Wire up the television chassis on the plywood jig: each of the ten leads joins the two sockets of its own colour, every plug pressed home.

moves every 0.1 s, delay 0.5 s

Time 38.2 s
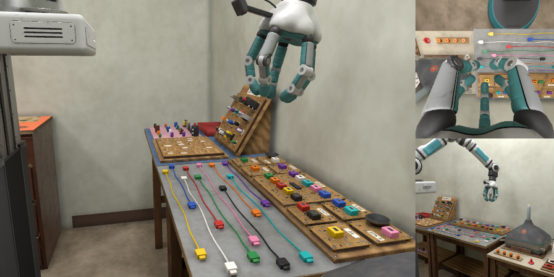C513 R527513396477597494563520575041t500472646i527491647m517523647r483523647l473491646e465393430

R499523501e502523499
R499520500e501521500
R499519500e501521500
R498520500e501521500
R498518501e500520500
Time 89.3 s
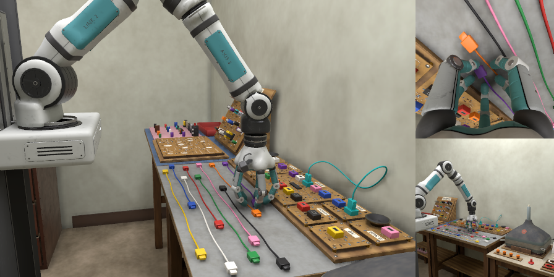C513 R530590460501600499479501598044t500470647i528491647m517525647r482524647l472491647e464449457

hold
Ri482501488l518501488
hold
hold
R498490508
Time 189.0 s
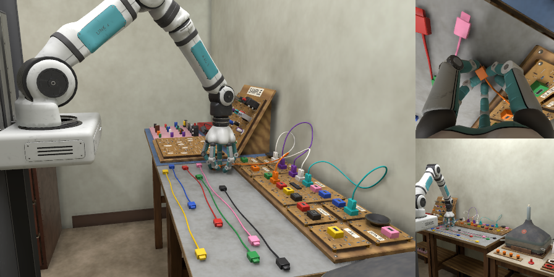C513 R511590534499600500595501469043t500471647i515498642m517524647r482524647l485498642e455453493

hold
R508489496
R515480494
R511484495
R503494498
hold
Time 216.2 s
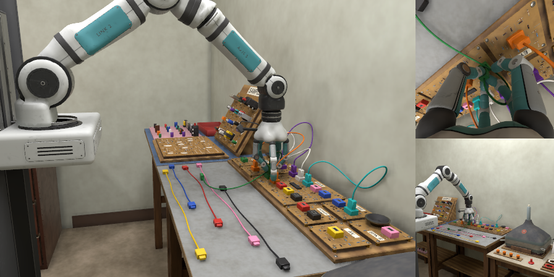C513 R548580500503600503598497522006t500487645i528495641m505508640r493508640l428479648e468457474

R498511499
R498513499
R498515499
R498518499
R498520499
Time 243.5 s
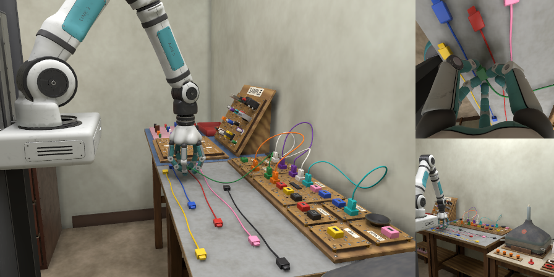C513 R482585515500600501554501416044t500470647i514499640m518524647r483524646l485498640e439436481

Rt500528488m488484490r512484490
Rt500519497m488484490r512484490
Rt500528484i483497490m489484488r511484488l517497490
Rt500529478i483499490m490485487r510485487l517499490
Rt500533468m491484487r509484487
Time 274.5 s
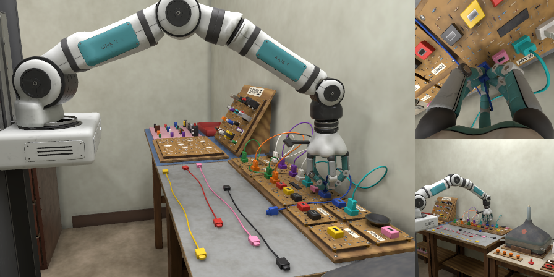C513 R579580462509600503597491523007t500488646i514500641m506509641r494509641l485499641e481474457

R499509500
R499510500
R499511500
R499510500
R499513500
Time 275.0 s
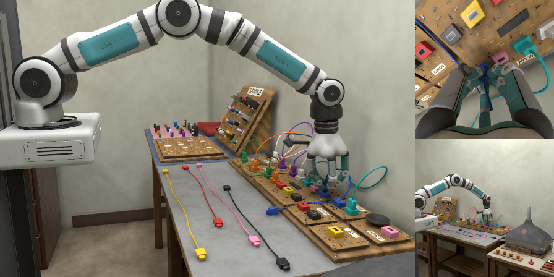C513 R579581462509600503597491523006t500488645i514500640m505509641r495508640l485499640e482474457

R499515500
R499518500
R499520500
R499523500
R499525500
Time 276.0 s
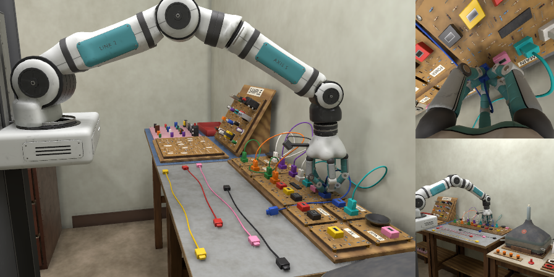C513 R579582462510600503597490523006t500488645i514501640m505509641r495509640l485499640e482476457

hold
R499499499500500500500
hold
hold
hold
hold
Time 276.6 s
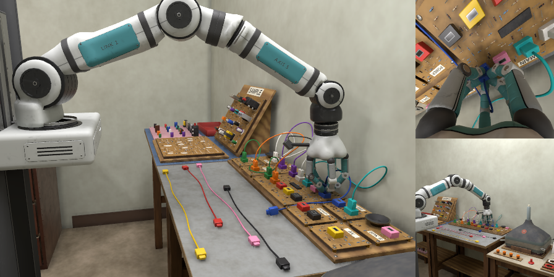C513 R579582462509600502597491523005t500488645i514500640m505509641r495508640l485499640e482475457

Rt500531475i467507472m481473470r518474471l533506473
Rt500518487i479503487m489484486r511484487l522503487
Rt500499498i498497502m502501501r498501502l503497502
Rt500491501i507494506m507509505r493509506l494495506
Rt500490502i508494506m508510506r492511506l493494506
Rt500490502i508493504l493494504
Rt500497501i503497502m503503502r497504502l497497502
Ri500499500l499500500
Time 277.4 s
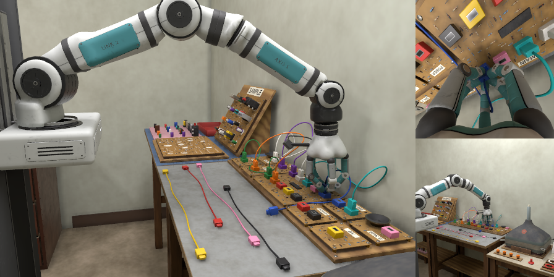C513 R579582462509600502597491523006t500487645i514500641m506509641r494508641l485499641e482474457

R499499500r500499500
R499501500501500500500l501501499
hold
hold
R499497500
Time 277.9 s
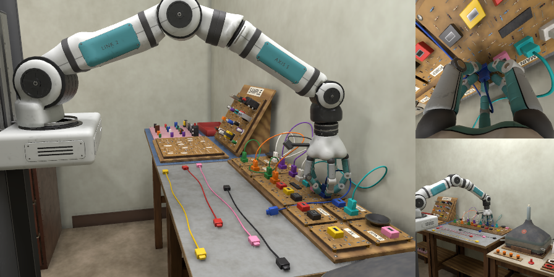C513 R579582461509600502597491523029t500477647i522493647m513518647r487519647l478492647e482474457

R499494500
R499491499
R498488499
R496487499
R493488498
R488490497
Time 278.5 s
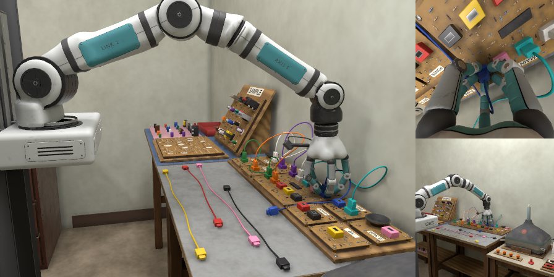C513 R579582462509600503597491523029t500478647i521493647m513518647r487518647l479493646e482474457

R482492495
R476492494
R471491492
R474491493
R486495496
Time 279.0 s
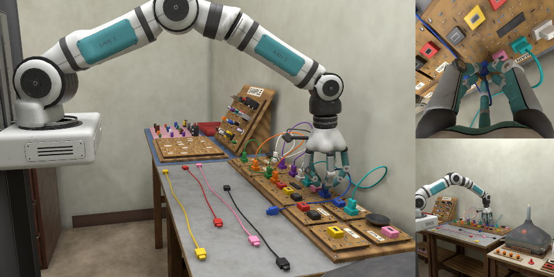C513 R577576461509600503597491523029t500478647i521493647m513518647r487518647l479493646e479468456

hold
R499500500
hold
R496496499t500497500i502499500m501502500r499503500l497499500
R490492497t500494500i506498500m503505500r497505500l494498500
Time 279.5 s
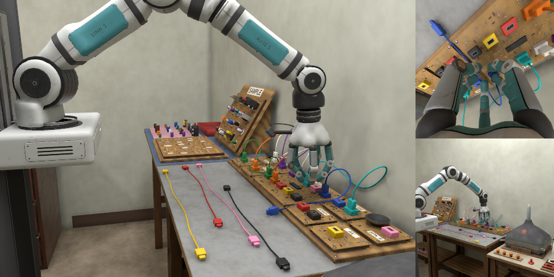C513 R564572458509600503597490523029t500478647i521493647m513518647r487518647l479493646e471457455

R478489494500499500500t500493500i507498500m504506500r496506500l493498500
R463490490500497500500
R458497484500491501500
R463509476499481501500
R474518475498478502500
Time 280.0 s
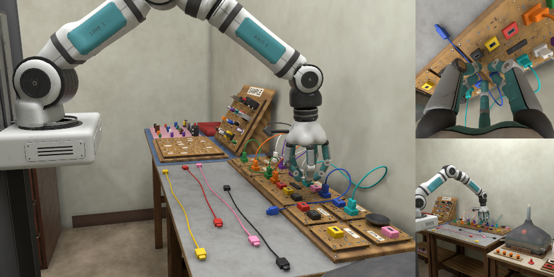C513 R563572458509600503597491523031t500476647i522493647m514519647r486519647l478493646e470455455

R486519482499486502500
R495515491500494501500
hold
hold
R499499500
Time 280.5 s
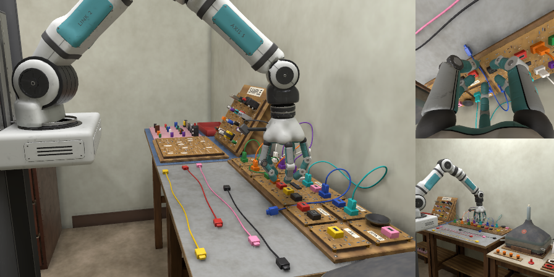C513 R545572449507600504590492542043t500470647i528491647m517524647r483524647l472491646e461446451

hold
hold
hold
Rt500493500i495502500m507510500r493510500l505502500
Rm513518504r486518504
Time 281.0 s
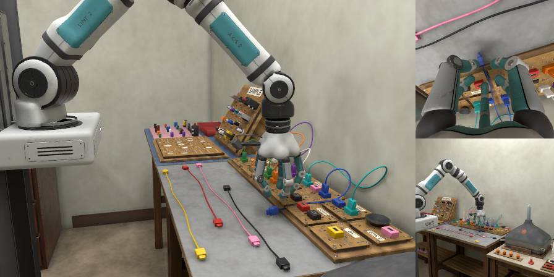C513 R542577446506600504586493550043t500470647i528491647m517524647r483524647l472491646e462447449

Rm513518504r486518504
Rm514519502r486519502
Rm514519500r486519500
Rm514519498r486519498
Rm514519496r486519496
Rm514519494r487519494
Rm514519493r487519493
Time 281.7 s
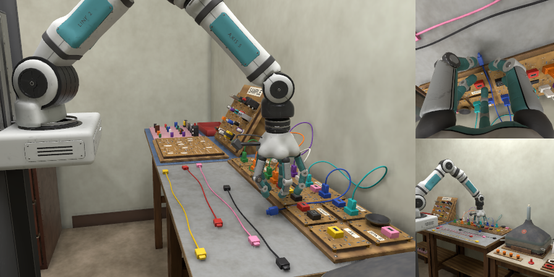C513 R542577446506600504586493550083t500463647i524492647m533545651r467545651l477493646e462447449

Rm513518491r487518491
Rm513518489r487518489
Rm512517487r488517487
R499500499500502500500m510513489r490513489
R497506497500511499500m506508493r494508493
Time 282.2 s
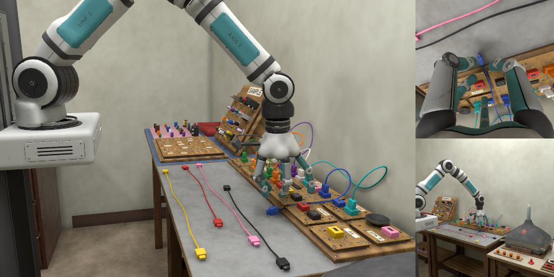C513 R542577446506600504586493550126t500463647i523493647m552571646r448571646l477493646e462447449

R495514495499521499500
R495519496499524500500
R497520498500521500500
R498517499500512499500
R498513499
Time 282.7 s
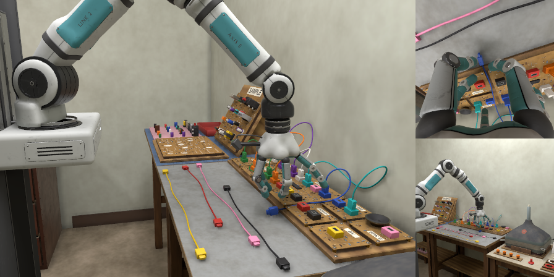C513 R542578446506600503590493544158t500463647i523493647m568593631r432593631l477493646e462448449

R499509499500500500500
R499505500
R500501500
hold
hold
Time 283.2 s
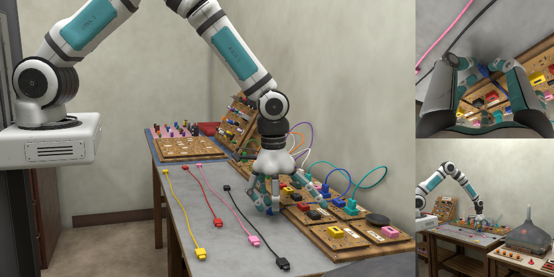C513 R541588444508600501598493516158t500463647i523493647m569595629r431595629l477493646e466451449

hold
Ri491503500l509503500
Ri481506490l519506490
Ri481506489l519506489
Ri481506488l518506488
Ri482505487l517504487
Ri482503487l518502487
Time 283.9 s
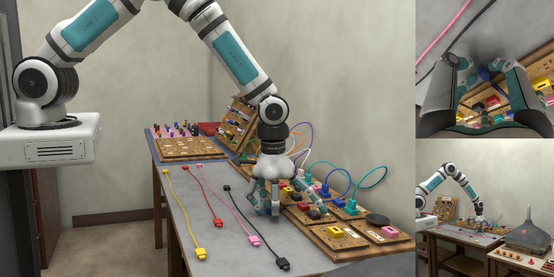C513 R541590444507600501598493516158t500463647i522493647m569595629r431595629l478493647e467453449

Ri483501487
hold
hold
R497496499
R494492498
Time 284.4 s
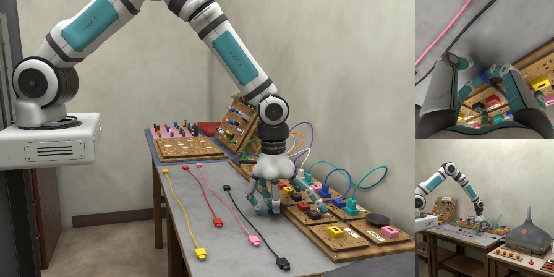C513 R541590444507600501598493516158t500463647i511500641m569595629r431595629l489500640e467453449

R487488497
R479487495500499500500
R470490494500497499500
R465495493501496499500
R462498492501495499500
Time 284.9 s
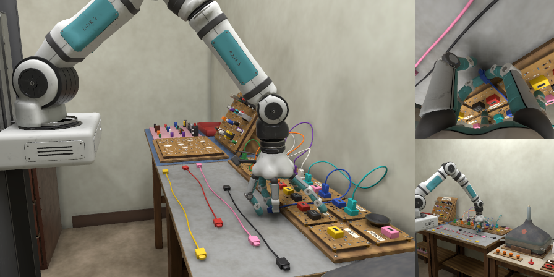C513 R540588444507600501598493516158t500463647i511500641m569595629r431595629l490500640e466451449

R462499492500495499500
R462498493500495500500
R463498493501495500500
R466499493501496499500
R471499494500497500500
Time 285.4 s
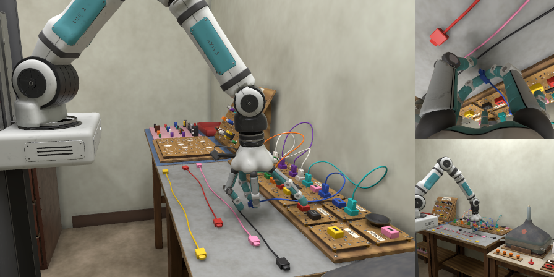C513 R524584441509600502597491522158t500463647i511500641m569595629r431595629l490500640e456442447

R479499496
R488499498
R500499501500500500500
R511499503
R522499507
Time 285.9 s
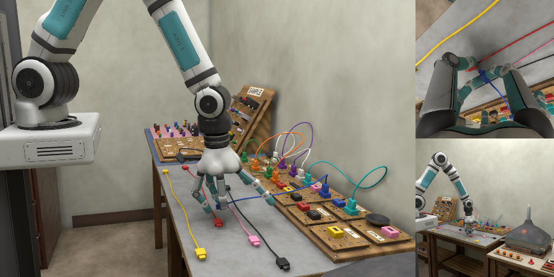C513 R504584438510599503595490530158t500463647i511500641m569595629r431595629l490500640e446435446

R530499510
R535500512
R535500511
R532504511
R528509509
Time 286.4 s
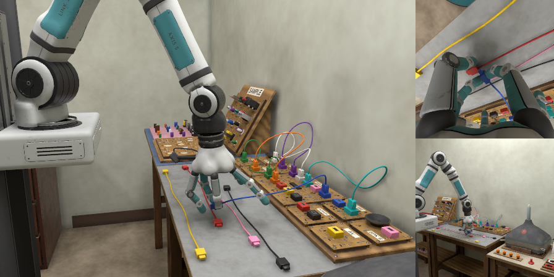C513 R507584439510599503595490530158t500463647i511500641m569595629r431595629l490500640e447436446

R517512505
R505512501
R499507500
hold
hold
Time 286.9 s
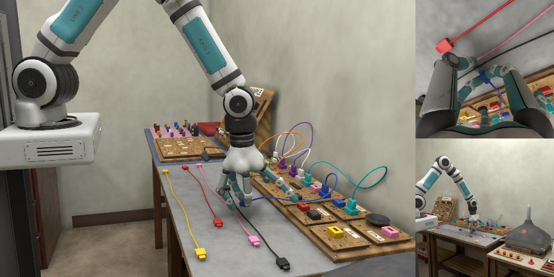C513 R527587445509600503595490530158t500463647i511500641m569595629r431595629l490500640e458443449

hold
Ri501498498l500499498
Rt500499500i509496500l491496500
hold
Ri509496499l491496499
Ri509497499l491497499
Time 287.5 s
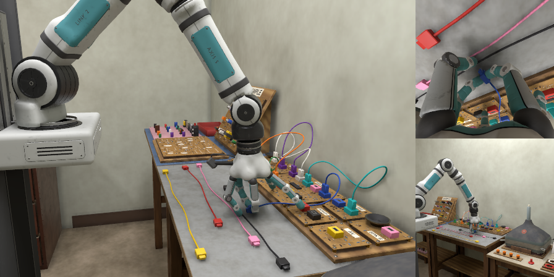C513 R527590445509600503595490530158t500464647i511500641m569595629r431595629l490500640e460446449

Ri510497499l490497499
Ri512497501l488497501
Rt500499501i512497502l487496502
Rl491497502
hold
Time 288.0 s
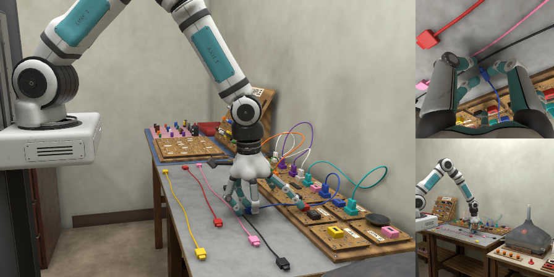C513 R527590445509600503595490530158t500463646i521495639m569595629r431595629l480495639e460446449

Rt500500501
R500500500t500501500
Rt500502499
Rt500503500i507495506m492489510r508489510l493496506
R500498500500500499500t500505500i504496506m481474517r519474517l496496506
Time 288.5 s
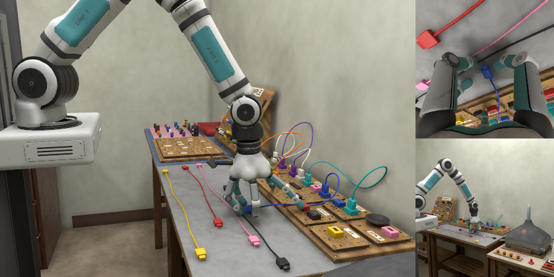C513 R527590445509600503595490530158t500463647i535491641m569595629r431595629l465491640e460446449

R500495500i499498505m480473516r520473516l500498505
R500492500i492502501m484478509r516478509l507501502
R499489500i490503501m490486503r511485504l510503501
R499487499i495501500m492489501r508488501l505502500
R499486499i496501500m493490500r507490500l505502500
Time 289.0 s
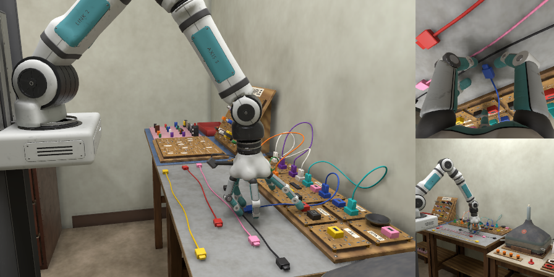C513 R527589445510599503595490530138t500467647i540487646m558580641r442580641l460487646e460446449

R499487500m493491500r507491500
R500487500m493491500r507491500
R505488501499500505500m493491500r507491500
R510489503497500510500m493491500r507491500
R509492503497500509500m493490500r507491500
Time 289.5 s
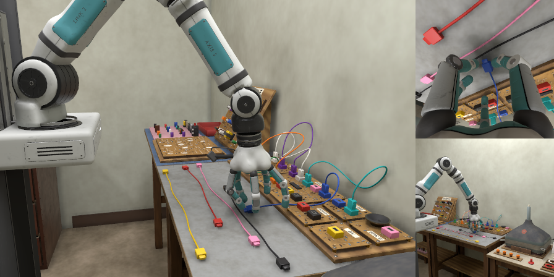C513 R528583445510599503595489530100t500469647i531490647m542557647r458557647l469490647e457443449

Rm493490500r507490500
Rm493490500r507490500
Rm493490500r507490500
Rm493490500r507490500
Rm493490500r507490500
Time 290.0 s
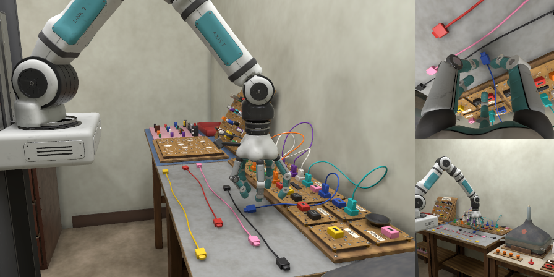C513 R531578446499600500595501530078t500469647i530490647m532544647r468545647l470490647e458444451

Ri499500500m495494500
Rt500504498i493502497m497497498r502497498l506502497
R499500500t500501500i499501500m499499500r501499500l501500500
R498506502500506500500m498497500r502497500
R497513504500513500500
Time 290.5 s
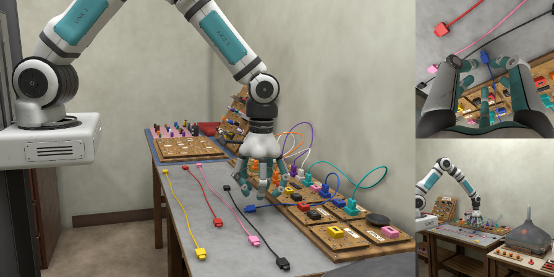C513 R530578446499600500595501530057t500469647i530490647m523531647r477532647l470490647e458444451

R497518504500515500500m498496500r503496500
R498520503500512500500m499498500
R499517501500507500500
R499512500
R499508499
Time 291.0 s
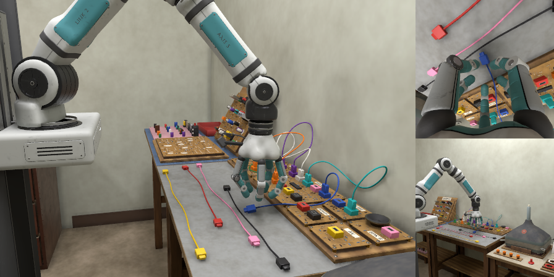C513 R530581447499600500598501521048t500470647i529491647m519527647r481527647l472491647e460445451

R499505500
R499502500
hold
hold
Ri491503501l509503501
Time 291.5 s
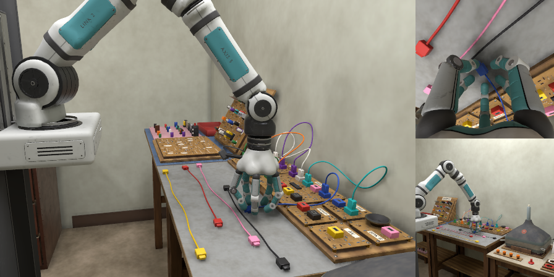C513 R530590448499600500600501509044t500470647i529491647m518525647r483524646l472491647e464449451

Ri486504496l514505496
Ri481506490l519506490
Ri481506489l519506489
Ri482505488l518506488
Ri482504487l518504487
Ri482502487
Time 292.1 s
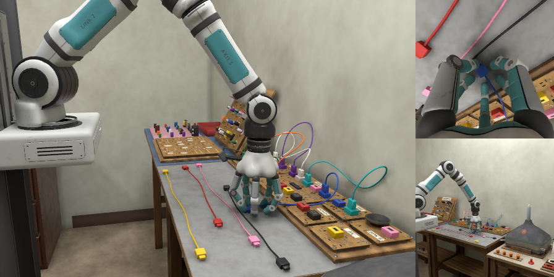C513 R530590448499600500600501509044t500470647i523493647m518525647r483524646l477493647e464450451

Ri482501488l518500488
hold
hold
R508489500
R515481501
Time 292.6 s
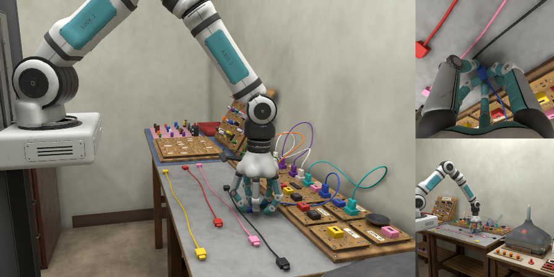C513 R530590448499600500600501509044t500470647i515498641m518525647r483524646l486499641e465450451

R511485501
R503495500
hold
hold
Rt500511500m494492501r506492501
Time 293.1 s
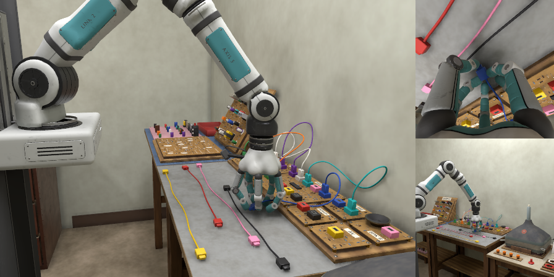C513 R533586448499600500600501509044t500470647i515498641m518525647r483524646l486499641e464449451

Rt500519498m494491500r506491500
Rt500528488m488484490r512484490
Rt500519497m488484490r512484490
Rt500529484i482498489m488484488r511484488l518497489
Rt500529477m490485487r510484487
Rt500533468i482500489m491484487r508484487l518501489
